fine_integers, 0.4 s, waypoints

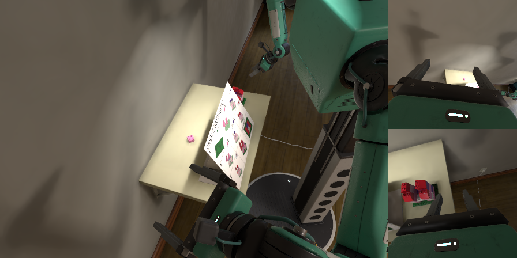R 138 -561 146, 57 -29 -77, -45 -89 1, 52. L 537 420 636, 65 -68 -34, -61 -73 30, 110. Base. Camera 491 637 1065, 1 -66 -75, -99 7 -8
13776,-56142,14639,27338,-6522,9844,5197,53698,41968,63570,21023,-5165,12759,11000,0,0,0

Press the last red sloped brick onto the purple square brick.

done
